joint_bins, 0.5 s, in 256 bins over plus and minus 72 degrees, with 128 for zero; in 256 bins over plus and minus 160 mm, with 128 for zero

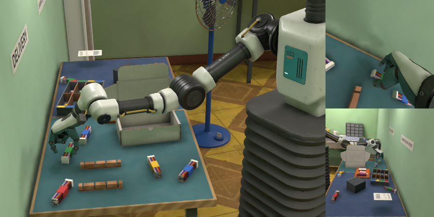R joints 57 12 42 -15 -63 36, 691 -421 49, 2 -2 -100, 75 -66 3, 31, tips 15 15 124, 15 78 126, 6 43 74, -10 40 66, -22 39 59. Torso joints 300. Base. Camera 1212 843 881, -53 -72 -46, -80 59 -1

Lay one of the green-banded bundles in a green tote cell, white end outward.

128 127 120 125 135 132 52 128 133 128 128 122 128 128 128 128 128 128 128 128 128 128 128 128 128 128
